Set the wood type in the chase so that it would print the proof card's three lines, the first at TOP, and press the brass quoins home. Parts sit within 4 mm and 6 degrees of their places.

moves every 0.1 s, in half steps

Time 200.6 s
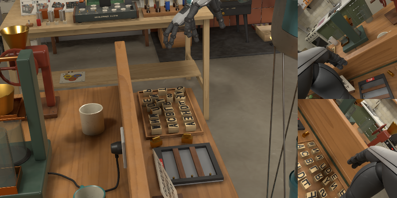C526 R526651667500600500409500458096t515488623i521606624m504606625e594620732 L537612585500600500591500542096t515512623i521394624m504394625e600576535

hold
B503503498
B509510494
B518520489
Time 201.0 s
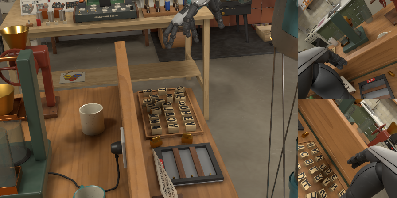C526 R526651667500600499409500459096t515488623i521606624m504606625e594620730 L536612584500600500591500541096t515512623i521394624m504394625e599576533

B527529485
B534536481
B539540478
B542543476
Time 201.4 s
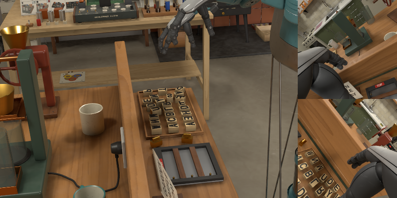C526 R520651651500600500406500465096t515488623i521606624m504606625e593620713 L525612568500600500594500535096t515512623i521394624m504394625e586576516

B542543475
B539541477
B535537479
B530531483
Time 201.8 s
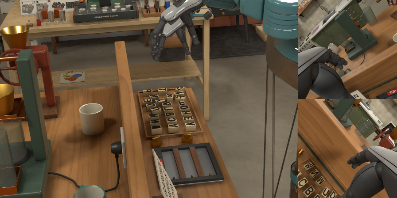C526 R514651637500600500404500471096t515488623i521606624m504606625e590620692 L513612554500600500596500529096t515512623i521394624m504394625e569576496

B522523487
B513514492
hold
hold
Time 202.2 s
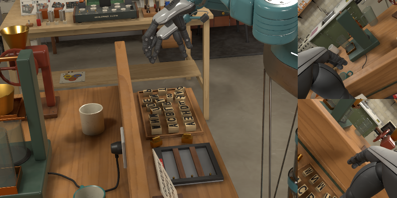C526 R511651632500600500404500473096t515488623i521606624m504606625e589620684 L508612548500600500596500527096t515512623i521394624m504394625e563576489

hold
hold
hold
hold
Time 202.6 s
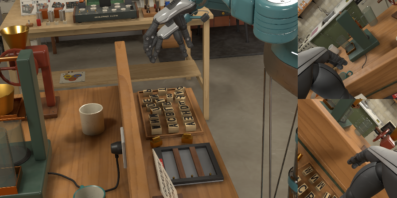C526 R511651632500600500404500473096t515488623i521606624m504606625e589620685 L508612549500600500596500527096t515512623i521394624m504394625e563576490

hold
hold
hold
hold
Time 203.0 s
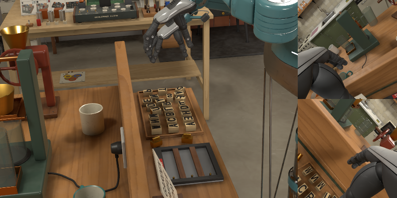C526 R511651632500600500404500473096t515488623i521606624m504606625e589620685 L509612549500600500596500527096t515512623i521394624m504394625e563576490

R500502500 L500502500
R500510500e500508500 L500510500e500530506
R500524500e499522501 L500524500e501564510
R500540500e499536501 L500542500e501584513
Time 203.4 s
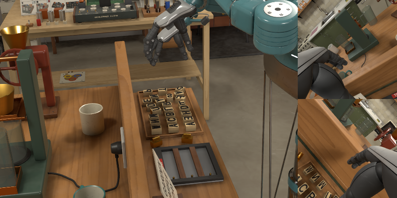C526 R511655632500600500404500473096t515488623i521606624m504606625e589622685 L509615549500600500596500527096t515512623i521394624m504394625e563582490

R500552500e501542501 L500554500e501590513
R500554500e501544501 L500554500e501586513
R500548500e500544500 L500548500e501578513
R500542500e499542501 L500542500e500568511
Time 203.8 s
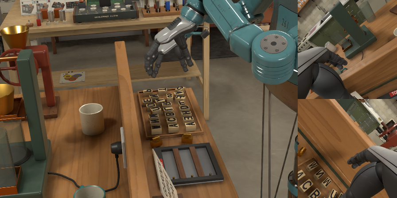C526 R511665632500600500404500473096t515488623i521606624m504606625e589631685 L509625549500600500596500527096t515512623i521394624m504394625e563600493

R500542500e499540501 L500544500e500568511
R500542500e499540501 L500544500e500570514
R500542500e499540501 L499542501e500572517
R500534500e496538504 L500532500e498568518
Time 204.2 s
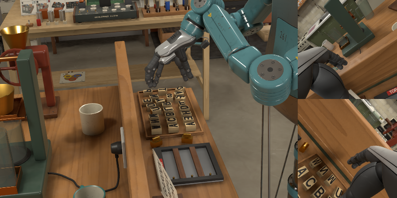C526 R511675632500600500404500473096t515488623i521606624m504606625e589640685 L508635549500600500596500527096t515512623i521394624m504394625e563615496

R500518500e494528506 L500518500e498556521
L501506501e500532517
R500500500 Le503510509
hold
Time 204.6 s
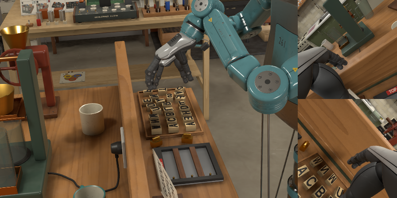C526 R511676632500600500404500473096t515488623i521606624m504606625e588643686 L509636549500600500596500527096t515512623i521394624m504394625e563623499

hold
hold
R501510516500486500500t500502501i500498501m500497500 L506502483500502500500e502494476
R501520533500468500500t500508501i500492501m500492500 L515500466e508488451
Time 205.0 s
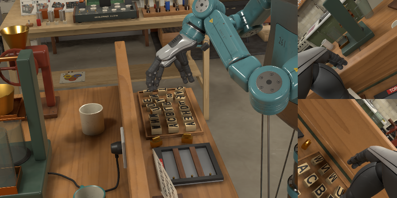C526 R511677633500600500405500470096t515488623i521605624m504606625e589642687 L509637548500600500597500526096t515512623i521394624m504394625e564623497

R503530550500448500500t500511501i500489501m500488500 L525500445500504500500e516482427
R503538564500436500500t500512500i500488500m500488500e507426551 L532500429500506500500e528476407
R501542571500430500500t500512500i500489500m500488500e493432539 L538500415500508500500e540466391
R500540572500430500500t500512500i500489500m500488500e480454522 L540500409501508499500e552468392
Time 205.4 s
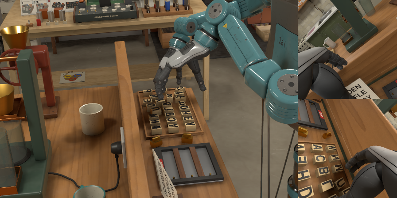C526 R512686648500600500431500428069t515505624i521588626m504589625e591628697 L516637531499600500598501521096t515512623i521394624m504394625e569618478

R501540574500430500500t500514500i500488500m500488500e472482505 L542500408500508497500e563484404
R502542572500428500500t500512500i500489500m500488500e463504491 L542500408500508497500e571496416
R501542571500426500500t500503500i500498500m500499500e454518480 L542500408500508500500
R501540568500430500500t501513498i500492499m500496499 L542500408500508500500
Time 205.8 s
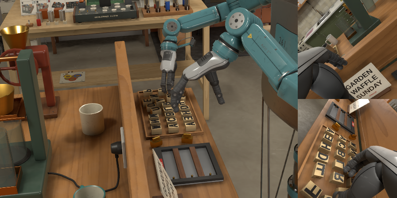C526 R512695664500600500476500403047t515516624i521578626m504579625e584628696 L525637511499600500599501515096t515512623i521394624m504394625e584615459

R503532555500442500500t500502500i500497500m500497500 L542500408499508499500
R502524540501458499500t500502500i500497500m500498500 L542500408500508497500
R501512521503476500500t501512498i500490498m500494499 L542500408501508499500
R501504507t500499500i500501500m500499500 L542500408500508500500
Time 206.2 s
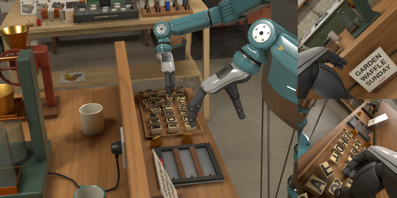C526 R512699671500600500502500400030t516526623i521569624m504573625e575631692 L534637492500600500600500509096t515512623i521394624m504394625e605613446

Ri500503500 L542500408500508500500
L542500408500508500500
L539500413500508500500
L536500422499506499500
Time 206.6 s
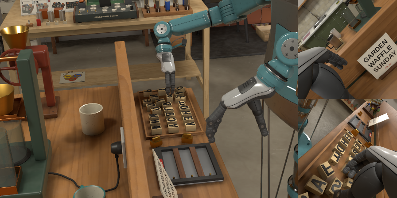C526 R513699671500600500502500400039t515520624i521574625m504574625e575631692 L542637475500600500600500504096t515512623i521394624m504394625e628604439

L527500438499504499500
L519500457500504500500
L509500478
L503500492
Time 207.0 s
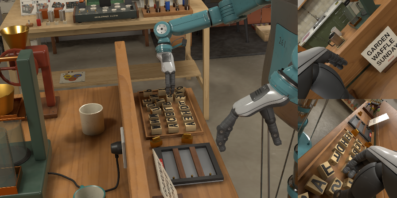C526 R513699671500600500502500400040t515520624i521574625m504575625e575631692 L546637465500600500600500501096t515512623i521394624m504394625e638598439

hold
hold
R500522500499500499500
R499544499499498499500
R499540499
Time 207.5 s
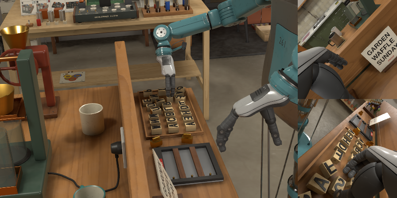C526 R513703671500600499503499400040t515520624i521574625m504575625e574633689 L547637465500600500600500501096t515512623i521394624m504394625e638598439

R499524501
R500510500
hold
hold
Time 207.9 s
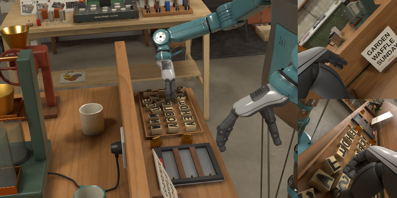C526 R512706670500600500503500400040t515520624i521574625m504575625e573635688 L546637465500600500600500501096t515512623i521394624m504394625e638598439

hold
Rt500502500i500498500m500498500
Rt500504500i500496500m500495500
hold
Rt500504500i500496500m500495500
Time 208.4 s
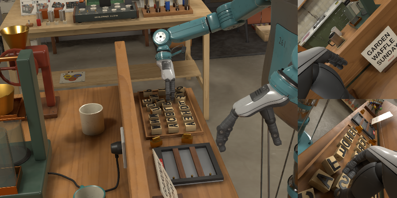C526 R512706671500600500503500400034t516522624i521571625m504571625e573635688 L546637465500600500600500501096t515512623i521394624m504394625e638598439

Rt499500500i500501500m500499500
Rt500506499i500497499m500499499
Rt501512498i500494499m500497499
Rt501515496i500491498m500495498
Rt501514497
Rt501514497i499490498m500493498
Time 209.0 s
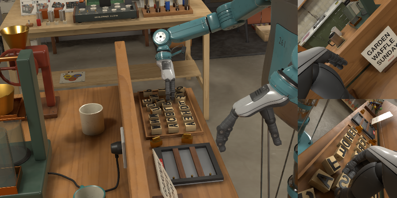C526 R512706671500600500503500400031t516524624i521570625m504570625e573635688 L546637465500600500600500501096t515512623i521394624m504394625e638598439

hold
R500496500m500494499
R500488500
R500472500
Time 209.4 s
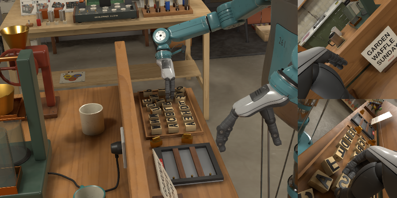C526 R512705671500600500503500400031t516524624i521570625m504570625e573634688 L546637465500600500600500501096t515512623i521394624m504394625e638598439

R500458497
R503462486500508500500
R508474468500516500500
R513488447499524499500
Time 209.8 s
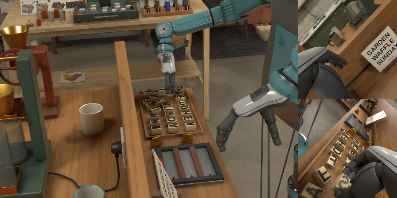C526 R513698667500600500497500400031t516524624i521570625m504570625e577631692 L546637465500600500600500501096t515512623i521394624m504394625e638598439

R516496427497532500500
R519500416497538500500e541496514
R521500409497542500500
R521500406499544501500
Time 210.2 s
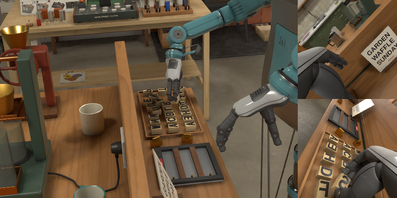C526 R517698648501600499467499406031t516524624i521570625m504570625e585630695 L546637465500600500600500501096t515512623i521394624m504394625e638598439

R521500406497544503500
R521500406496542501500
R522500404496542501500e528552471
R521500403497542503500e537578449
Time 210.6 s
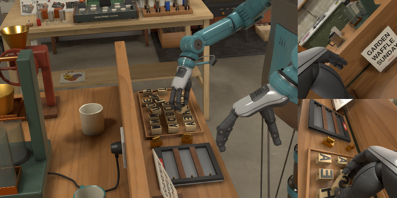C526 R522698627499600498440498420031t516524624i521570625m504570625e590636692 L546637465500600500600500501096t515512623i521394624m504394625e638598439

R521500406499544501500e541592427
R519500407499544501500e543596409
R519498407500544503500
R519500407500544503500
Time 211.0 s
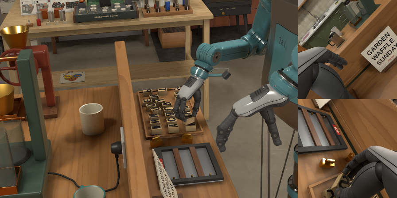C526 R526697607497600497418496443031t516524624i521570625m504570625e599655674 L546637465500600500600500501096t515512623i521394624m504394625e638598439

R519498407500544503500t500515496i500491498 L500500500
R521500406500542503500
R519500407500542503500e530536375
R518500411500540503500e511522401
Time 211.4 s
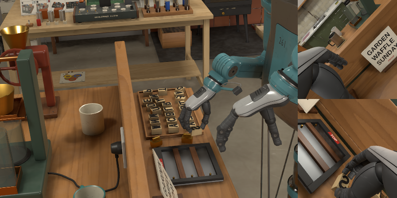C526 R530698590496600498405495468031t515524624i521570625m504570625e607667647 L546637465500600500600500501096t515512623i521394624m504394625e638598439

R518500420500536503500e492512425
R513506438501528501500e484506449
R508512456501520501500e484504468
R506510478e490502487
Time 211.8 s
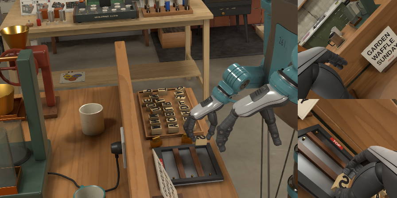C526 R533699575494600499401494491031t515524624i521570625m504570625e605669634 L546637465500600500600500501096t515512623i521394624m504394625e638598439

Re496500498
R500500500500500500500
hold
hold
R498510504498500507500e502500517
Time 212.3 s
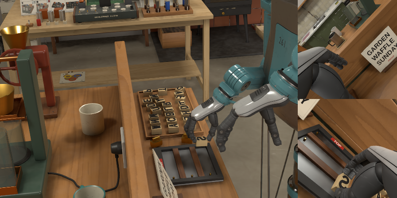C526 R533699575494600499401494491031t515524624i521570625m504570625e604669634 L546637465500600500600500501096t515512623i521394624m504394625e638598439

R501518507498500513500e502498531
R503522506e498498530
R503520503e491498520
R503512500e487498515
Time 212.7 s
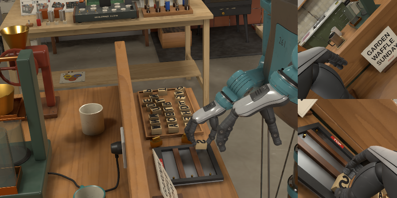C526 R533703576488599499401488491031t515524624i521570625m504570625e604669639 L546637465500600500600500501096t515512623i521394624m504394625e638598439

R503504500499500499500e484498512
R499504501500500489500e467500509
R493506501501500480500e453500503
R491512503502500482500
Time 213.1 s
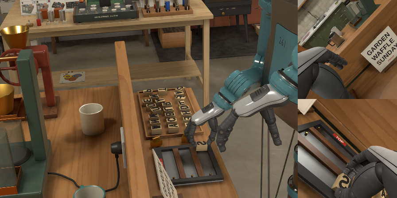C526 R533704576493600499401493491031t515524624i521570625m504570626e597668641 L547637465500600500600500501096t515512623i521394624m504394625e638598439

R493512504502500490500
R497508503
hold
hold
R500500500
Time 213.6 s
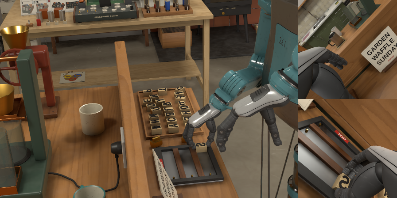C526 R532706576500600499400500491031t515523624i521569625m504570625e595668641 L546637465500600500600500501096t515512623i521394624m504394625e638598439

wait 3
Rt502513497i500493498
Rt501505499i500497499m500498499
Rt500499500i500501500m500501500
Ri500501500
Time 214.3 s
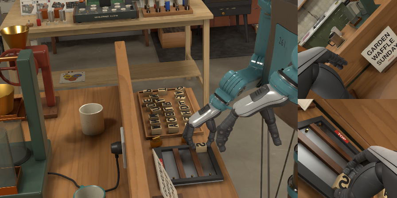C526 R532706576500600499400500491034t515522624i521571625m504571625e595668641 L546637465500600500600500501096t515512623i521394624m504394625e638598439

Rt500499500i500502500m500502500
Rt500498500i500502500m500502500
Ri500502500m500502500
Ri500501500
Rm500502500
Ri500501500
R499498501
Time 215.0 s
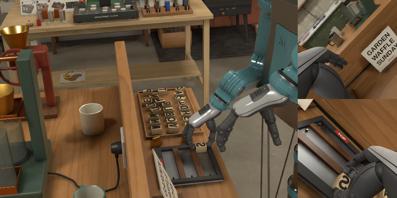C526 R532706576500600499400500491039t515520624i521573625m504574625e596668641 L546637465500600500600500501096t515512623i521394624m504394625e638598439

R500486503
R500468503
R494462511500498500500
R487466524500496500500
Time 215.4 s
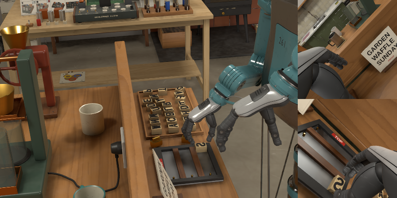C526 R532701577500600499400500491039t515520624i521574625m504575625e595668641 L546637465500600500600500501096t515512623i521394624m504394625e638598439

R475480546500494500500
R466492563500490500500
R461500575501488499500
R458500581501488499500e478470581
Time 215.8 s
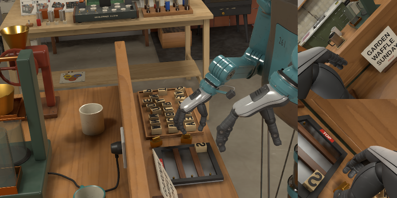C526 R527698587500600499401500485039t515520624i521574625m504575625e591665652 L546637465500600500600500501096t515512623i521394624m504394625e638598439

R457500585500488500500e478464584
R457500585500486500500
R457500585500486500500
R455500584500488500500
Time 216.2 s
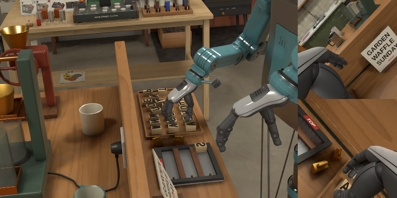C526 R516698608500600500403500474039t515520624i521574625m504575625e587657670 L546637465500600500600500501096t515512623i521394624m504394625e638598439

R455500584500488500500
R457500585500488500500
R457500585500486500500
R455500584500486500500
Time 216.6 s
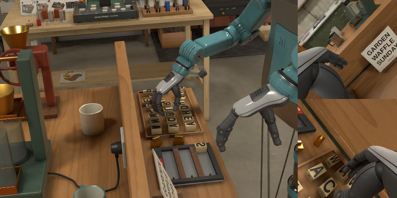C526 R507698626500600500406500465039t515520624i521574625m504575625e584646683 L546637465500600500600500501096t515512623i521394624m504394625e638598439

R458504581500488500500
R461510575500490500500
R469514560500492500500
R478514543500494500500
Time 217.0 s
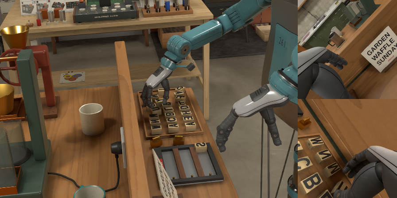C526 R499700641500600500410500457039t515520624i521574625m504575625e580636690 L546637465500600500600500501096t515512623i521394624m504394625e638598439

R488510522
R496504510
R499502501501500501500
R500500500
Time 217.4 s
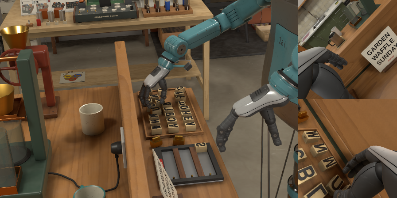C526 R497701645500600500410500456039t515520624i521574625m504575625e579635690 L546637465500600500600500501096t515512623i521394624m504394625e638598439

hold
R501506499
R501518499500498500500
R501526499
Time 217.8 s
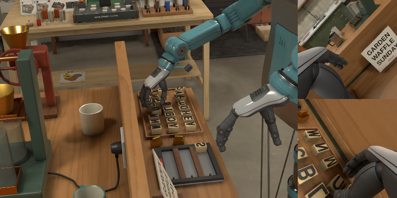C526 R497703644500600500410500456039t515520624i521574625m504575625e579636690 L546637465500600500600500501096t515512623i521394624m504394625e638598439

R500524497
R501516499
hold
hold
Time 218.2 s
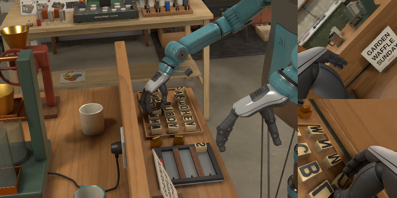C526 R498706644500600500411500455039t515520624i521574625m504575625e580637689 L546637465500600500600500501096t515512623i521394624m504394625e638598439

hold
Rt500504501i500497501m500495500
hold
Rt500505500i500496500m500495500
Rt500501500i500499500m500495500
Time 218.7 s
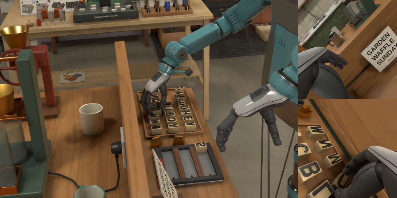C526 R498706644500600500411500455034t515522625i521572626m504570626e580637689 L546637465500600500600500501096t515512623i521394624m504394625e638598439

Rt500504499i500496499m500499499
Rt501511498i500493499m501498499
Rt501517496i499490498m501496498
Rt502518495i499489497m500495498
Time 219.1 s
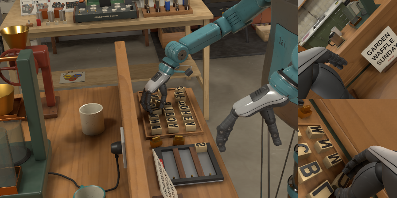C526 R498706644500600500411500455031t515524624i521571626m504570625e580637689 L546637465500600500600500501096t515512623i521394624m504394625e638598439

Rt502517496m500494498
Ri500488497
hold
R500494500
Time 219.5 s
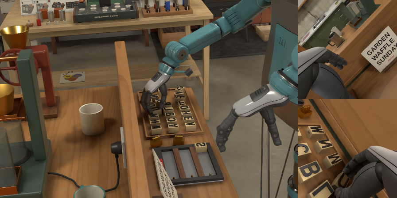C526 R498706644500600500411500455031t515524624i522570625m504569625e580637689 L546637465500600500600500501096t515512623i521394624m504394625e638598439

R500484500
R500466500
R503458494
R509466480
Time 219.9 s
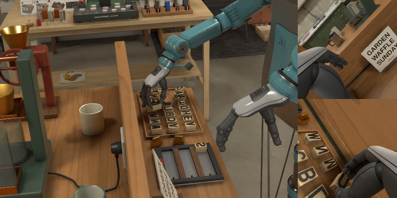C526 R498699643500600500411500455031t515524624i522570625m504569625e580635691 L546637465500600500600500501096t515512623i521394624m504394625e638598439

R517478462500502500500
R528490440499506501500
R539498425499508501500
R543500415499508501500
